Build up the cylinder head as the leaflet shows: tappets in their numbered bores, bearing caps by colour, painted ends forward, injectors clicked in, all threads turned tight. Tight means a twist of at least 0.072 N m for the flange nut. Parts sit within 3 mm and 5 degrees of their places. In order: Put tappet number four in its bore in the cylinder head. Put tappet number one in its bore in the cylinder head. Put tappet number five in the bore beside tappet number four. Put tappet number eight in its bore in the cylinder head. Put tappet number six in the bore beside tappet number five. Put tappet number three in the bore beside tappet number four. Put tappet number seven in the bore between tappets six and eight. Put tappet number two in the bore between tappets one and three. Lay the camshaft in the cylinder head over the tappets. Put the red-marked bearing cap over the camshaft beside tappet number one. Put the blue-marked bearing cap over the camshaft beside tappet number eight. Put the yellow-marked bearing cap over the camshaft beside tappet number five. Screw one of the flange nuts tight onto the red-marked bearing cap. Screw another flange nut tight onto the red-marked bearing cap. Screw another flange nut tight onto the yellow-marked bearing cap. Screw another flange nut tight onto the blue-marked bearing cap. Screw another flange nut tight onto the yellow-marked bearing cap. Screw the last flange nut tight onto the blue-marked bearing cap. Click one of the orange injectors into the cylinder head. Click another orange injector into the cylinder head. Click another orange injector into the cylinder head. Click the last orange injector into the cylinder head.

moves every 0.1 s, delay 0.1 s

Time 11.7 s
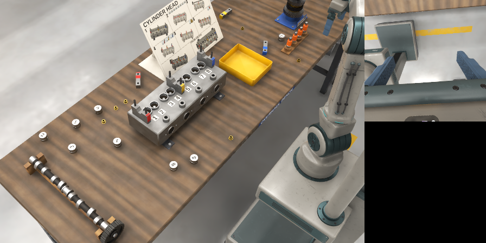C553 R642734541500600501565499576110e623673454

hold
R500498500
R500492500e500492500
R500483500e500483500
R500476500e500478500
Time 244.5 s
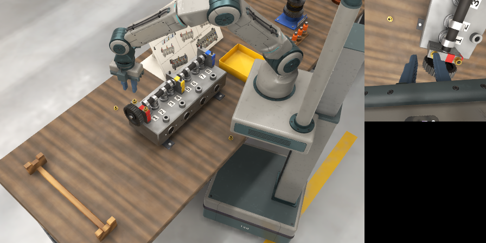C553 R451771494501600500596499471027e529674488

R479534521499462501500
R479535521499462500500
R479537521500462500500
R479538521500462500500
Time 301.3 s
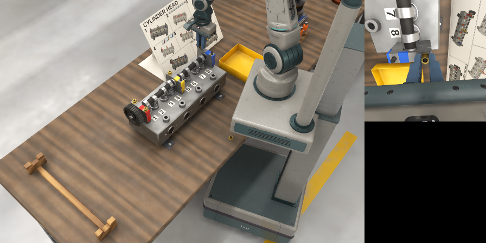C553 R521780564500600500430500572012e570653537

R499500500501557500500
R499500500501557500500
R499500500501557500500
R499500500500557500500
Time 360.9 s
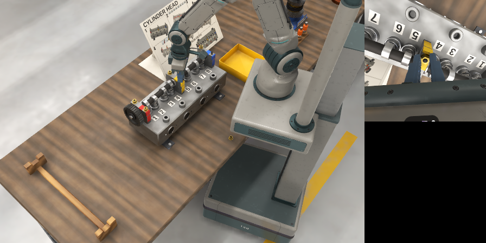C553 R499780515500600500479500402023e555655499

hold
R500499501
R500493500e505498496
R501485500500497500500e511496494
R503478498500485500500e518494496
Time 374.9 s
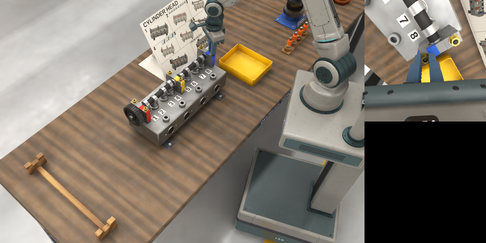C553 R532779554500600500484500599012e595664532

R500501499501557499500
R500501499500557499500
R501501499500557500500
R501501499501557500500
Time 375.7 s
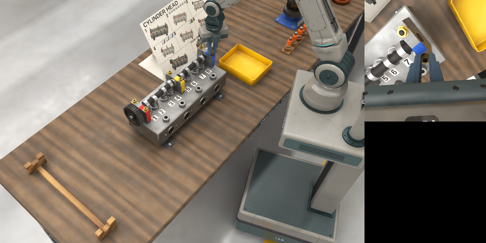C553 R531779554500600500600500507012e588663519

R501501499500557499500e493501489
R501501499500557499500
R501501499500557499500
R501501499501557499500
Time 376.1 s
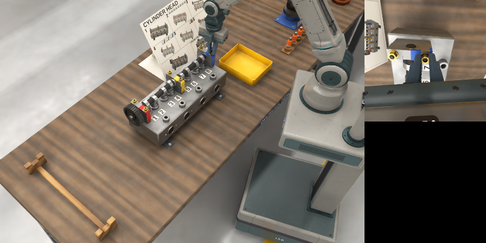C553 R531779554500600500572500431012e585663514

R501501499501557499500
R501501499500557499500
R501501499500555499500
R501501499500547499500
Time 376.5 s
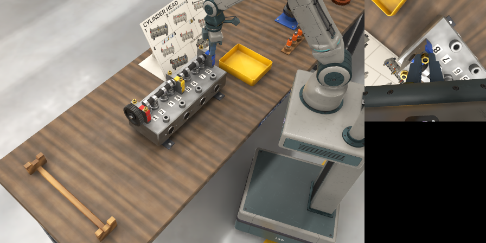C553 R531779554500600500498500400012e581664508

R501501499500535499510
R501501499500520499500
hold
hold
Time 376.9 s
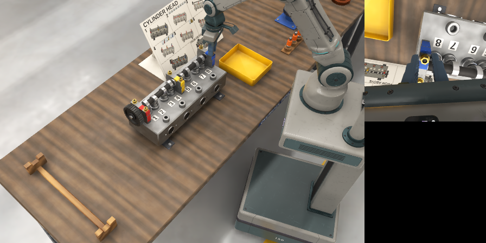C553 R532779554500600500456500410022e579665505

R500500501500497500500
R500500500500487500500
R500500500500474500500
R500500500500459501500e509496514
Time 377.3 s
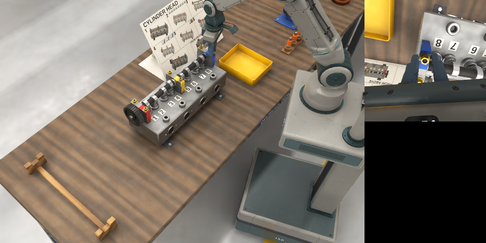C553 R532780554500600500467500405022e580665506

R500500500499449501500
R500499501499444500500
R500500500500443500500
R500500500500443500500
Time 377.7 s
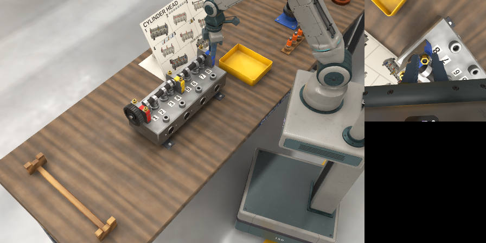C553 R532779554500600500530500405022e583664511

R500500500499443500500
R500499500499443500500
R500500500499443501500
R500500500499443501500
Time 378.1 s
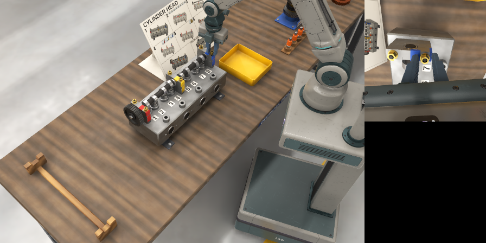C553 R532779554500600500595500467022e587663518

R500500500499443500500
R500500500500443500500
R500500500500443500500e509501516
R501500500499443500500
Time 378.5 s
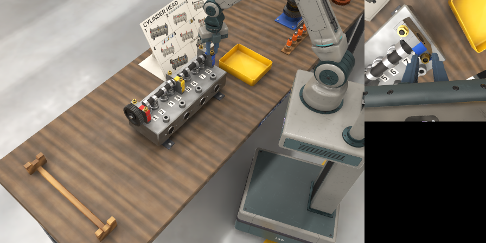C553 R531780554500600500592500539022e590663522

R500500501499443500500
R500500500500443500500
R500499499500443500500
R500500500499443500500
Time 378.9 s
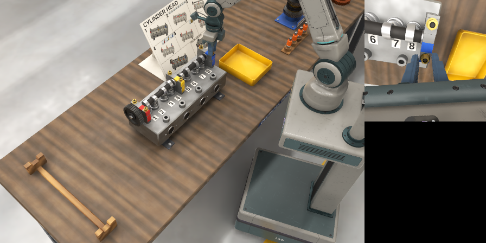C553 R532780554500600500534500594022e593663529

R500500501499443500500
R500500501499443500500
R500500500500443501500
R500500500500443501500e510506519
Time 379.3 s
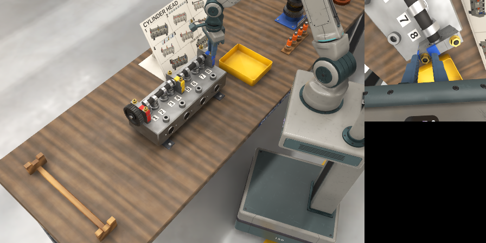C553 R532779554500600500444501583022e598665536

R500500500500443500500
R500500500500443500500
R500500500499443500500
R500500500499443500500
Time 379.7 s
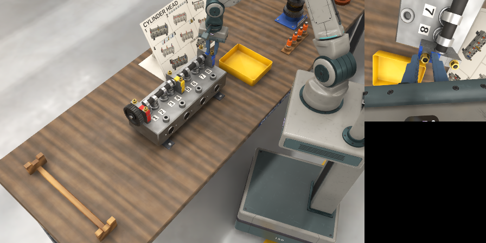C553 R532780554500600500401500514022e602668544

R500500501500443500500
R499500500500443500500
R500500499500445500500
R500500500499453500500
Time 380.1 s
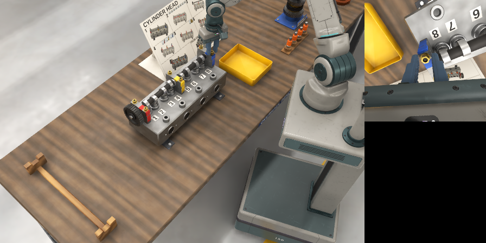C553 R532779554500600500417500445022e604671550

R500500500500465500500e507510515
R499500500500481500500
R500500500500493500500
hold
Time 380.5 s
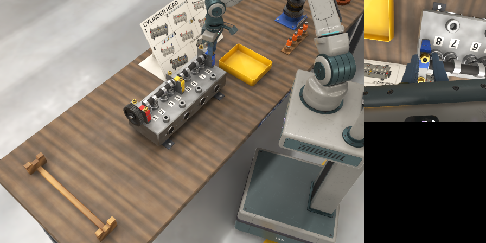C553 R532779554500600500456500410022e607675556

R500500500500500500484
hold
hold
hold
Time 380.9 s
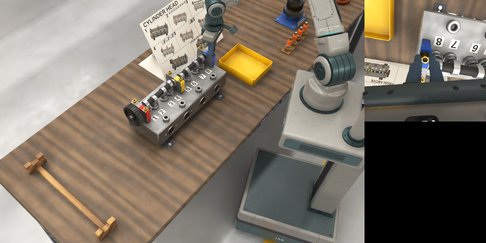C553 R532779554500600500457500410012e607675556

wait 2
R500500500500513500500
R500500500500528500500
R500500500500542500500
R500500500500551500500
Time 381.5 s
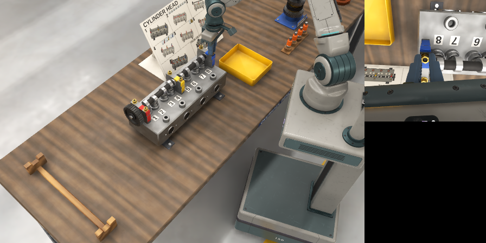C553 R532779554500600500434500425012e605673552

R500500499500555500500
R500500499501557500500
R500500499501557500500
R500500499500557500500
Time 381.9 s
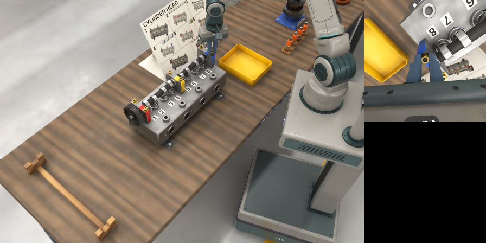C553 R532779554500600500401500485012e602669546

R500500499500557500500
R500500499500557499500
R500501499500557499500
R500501499501557500500
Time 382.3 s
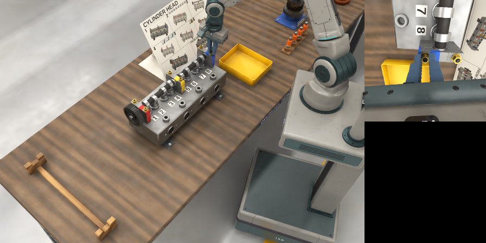C553 R532779554500600500429500571012e598665536

R500501499501557500500
R500501499500557500500e493497488
R500501499500557500500
R500501499500557499500
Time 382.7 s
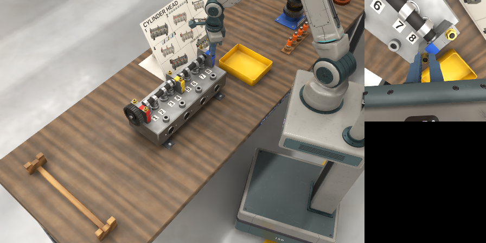C553 R532779554500600500505500600012e594663530

R500501500500557499500
R500501500500557500500
R500501500500557500500
R500501500500557500500
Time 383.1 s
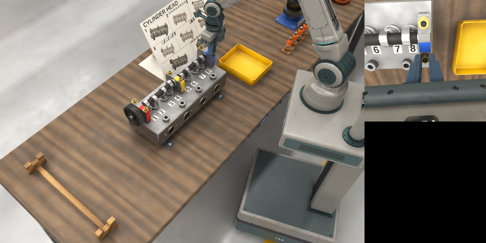C553 R532780554500600500570500571012e592663526

R500501500501557499500
R500501500501557499500
R500501500501557500500
R500501500500557500500
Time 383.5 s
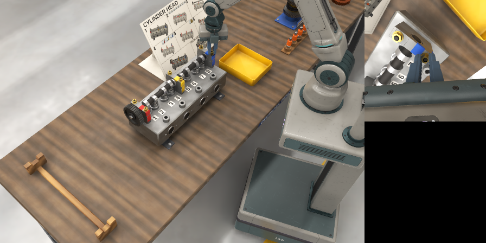C553 R531780554500600500599500486012e587663518

R501501500500557499500e493501489
R501501500501557499500
R501501500501557499500
R501501500500557499500
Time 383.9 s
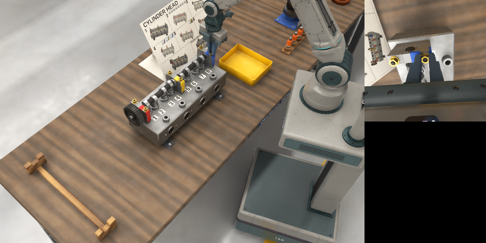C553 R531780554500600500556500417012e584663513

R501501500500557499500
R501501499501556499500
R501501499501547499500
R501501499500535499510
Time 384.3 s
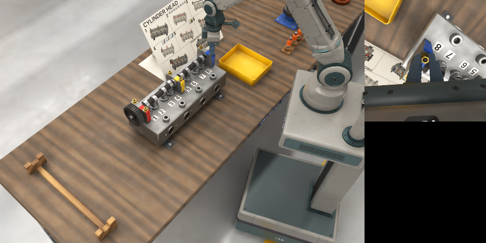C553 R531780554500600500479500402012e580665507

R501501499500519500500
hold
R501500501500501500500
R501500501500498499500
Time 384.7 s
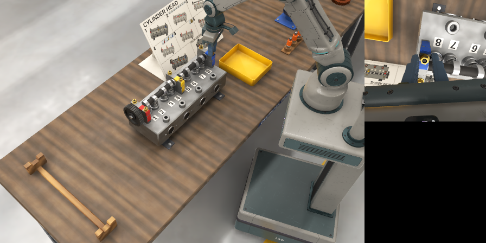C553 R531780554499600500456500410022e579665505

R500500500500487500500
R499500500500474500500
R500499500500459500500
R500500500499449500500e511496516
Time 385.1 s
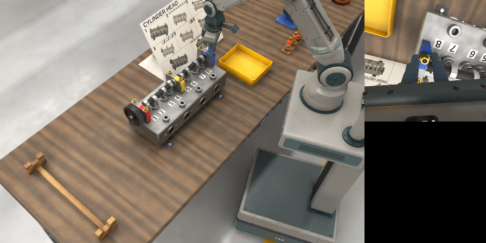C553 R532780554500600500480500402022e580664508

R500500500499444500500
R500499501499443501500
R500499500499443501500
R500500500500443501500
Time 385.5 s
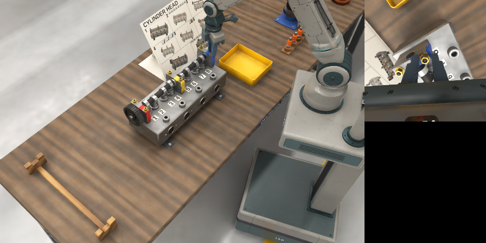C553 R532780554500600500549500413022e584663513

R500500500500443500500
R500500500499443500500
R500500500499443500500
R501500500499443500500
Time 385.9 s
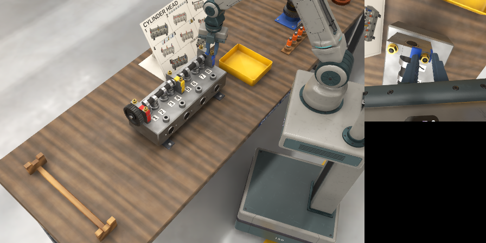C553 R532780554500600500599500488022e588663520

R500500500500443500500
R500500500500443500500
R500500500499443500500e510501517
R500500500499443500500
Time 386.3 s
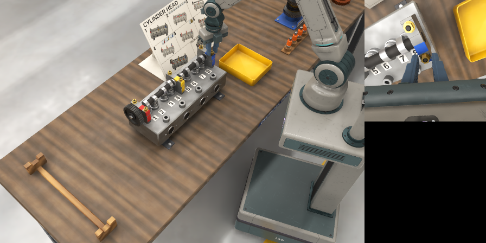C553 R532780554500600500576500565022e591663526

R500500501499443501500
R500500500500443501500
R500500500500443500500
R500500500500443500500
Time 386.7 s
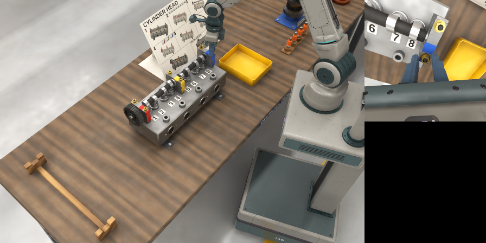C553 R532780554500600500503500600022e595664532

R500500500499443500500
R500500500499443500500
R500500500500443500500e509506519
R500500500500443500500
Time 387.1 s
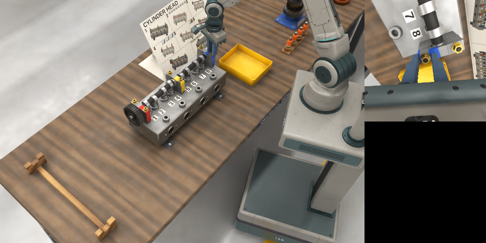C553 R532780554500600500428500569022e599666539

R500499501500443500500
R500500500499443500500
R499500500499443500500
R500500500500443500500
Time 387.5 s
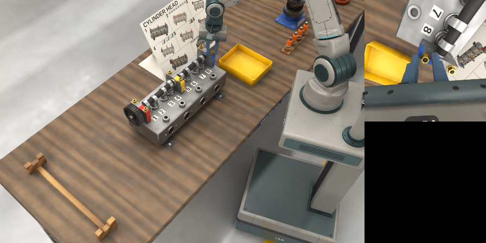C553 R532780554500600500400500504022e601668544

R500500500500443501500
R500500500499445500500
R500500500499453500500
R500500500500465500500e507510514
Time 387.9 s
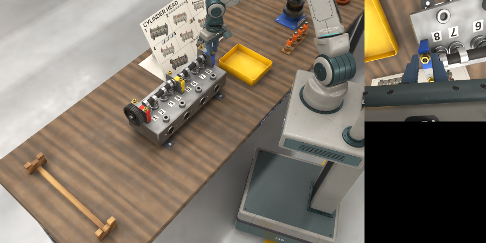C553 R532780554500600500436500423022e606674554

R500500500500481500500
R500500500500493500500
hold
R500500500500500500484
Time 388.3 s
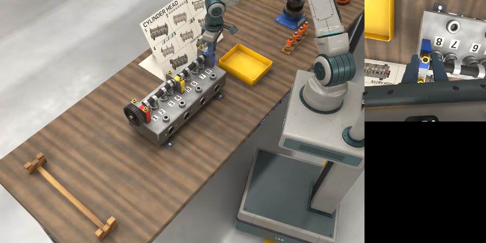C553 R532780554500600500457500410022e607676556

hold
R500500500
hold
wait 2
R500500500500513500500
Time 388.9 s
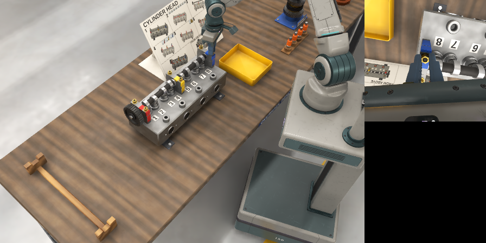C553 R532780554500600500456500410012e607675556

R500500500500527500500
R500500500500542500500
R500500500500551500500
R500500500501556500500
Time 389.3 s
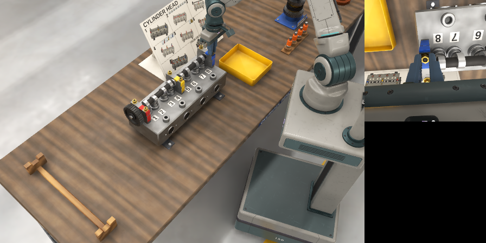C553 R532780554500600499428500431012e605673552

R500500500501557500500
R500500499501557500500
R500500499500557499500
R500500499500557499500
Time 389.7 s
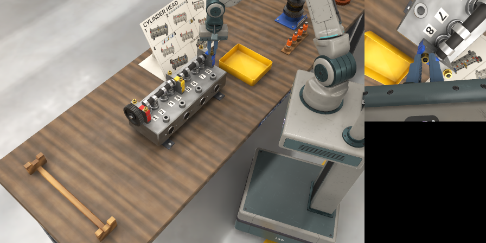C553 R532780554500600500401500516012e600667542

R500500499500557500500
R500500499500557500500
R500500499500557499500
R500500499500557499500e492496487
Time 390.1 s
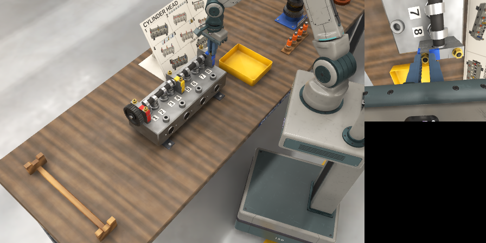C553 R532780554500600500437500578012e598665536

R500500499501557499500
R500500499501557500500
R500501500500557500500
R500501500500557500500
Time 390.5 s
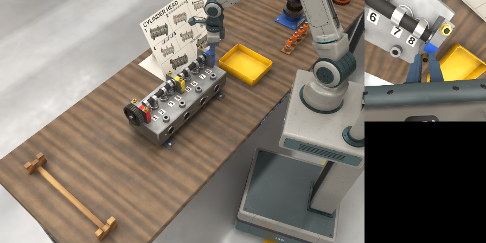C553 R532780554500600500515500599012e594663530

R500501500500557500500
R500501500500557499500
R500501500501557499500
R500501500501557499500
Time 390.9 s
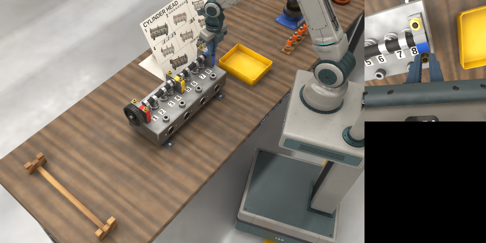C553 R532780554500600499583501555012e591663524

R500501500501557500500
R500501500500557500500e494500489
R500501500500557500500
R501501500500557499500
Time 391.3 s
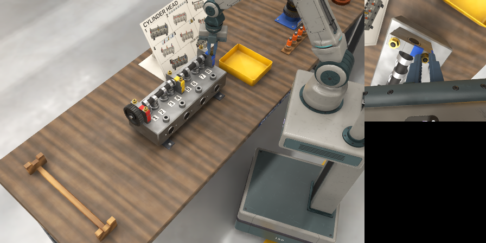C553 R531780554500600500594500466012e586663517

R501501500501557499500
R501501500501557499500
R501501499500557499500
R501501499500557499500
